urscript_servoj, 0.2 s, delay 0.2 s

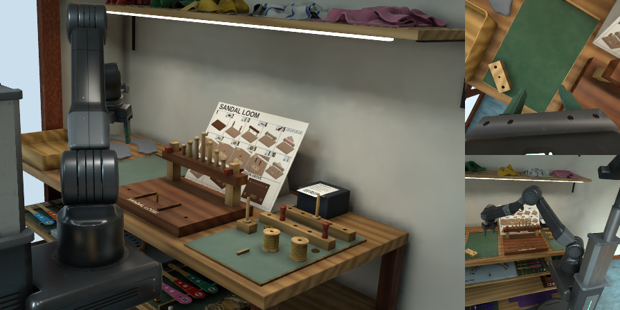R joints -61 52 60 -9 55 31, 468 552 158, 22 14 -97, 56 -83 0, 66. Torso joints 480. Base. Camera -524 -1056 626, 66 70 -26, 73 -68 5
servoj([-1.0676, 0.9057, 1.0429, -0.1495, 0.9659, 0.5492])
rq_move(103)
set_torso([0.480])
set_base([0.000, 0.000, 0.0000])

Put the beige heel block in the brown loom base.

servoj([-1.1536, 1.0740, 0.8411, -0.1252, 0.9887, 0.4621])
